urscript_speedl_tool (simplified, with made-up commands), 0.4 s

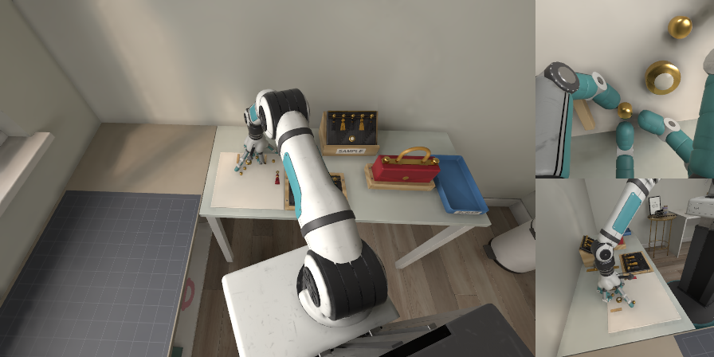R -48 916 727, 0 100 0, -39 0 92, 26, tips 0 -21 133, 111 -36 131, 12 17 133, -12 17 133, -108 -35 133. Camera 924, 0 83 56, 100 0 0

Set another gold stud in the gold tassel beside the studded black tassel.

speedl(in_tool([0.001, 0.001, 0.005, 0.00, 0.00, 0.00]), a=5)
rq_move(214)
set_thumb([0.000, 0.000, 0.000])
set_index([0.000, 0.000, 0.000])
set_middle([0.000, 0.000, 0.000])
set_ring([0.000, 0.000, 0.000])
set_little([0.000, 0.000, 0.000])
